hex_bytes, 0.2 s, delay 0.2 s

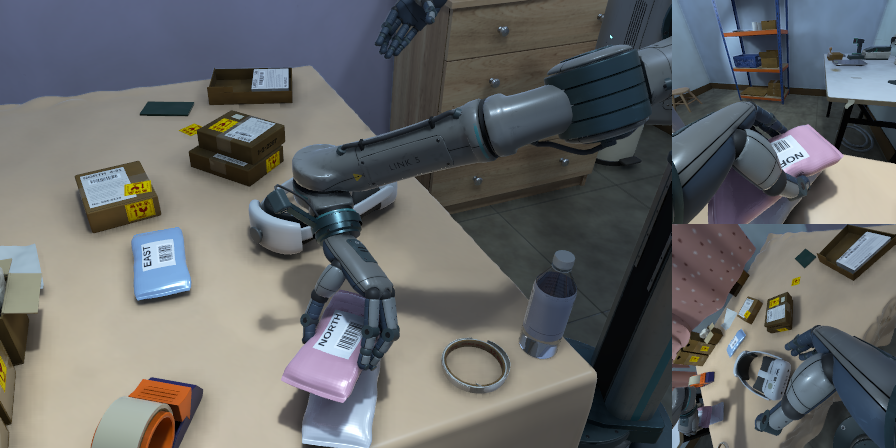R 130 353 1099, -21 34 -92, -74 55 38, 93, tips 15 -10 122, 21 103 119, 4 105 123, -13 105 119, -28 101 98. L 7 532 477, -28 79 -54, -80 12 59, 69, tips 18 -4 123, 21 -87 123, 4 -88 123, -13 -81 120, -29 -82 106. Camera 622, 0 59 81, 100 0 0

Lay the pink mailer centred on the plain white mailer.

8008008008008008000008008008008008008008008008008008008008008008007FA7F78188008008006B4800800800800800800800800800800800800800800800
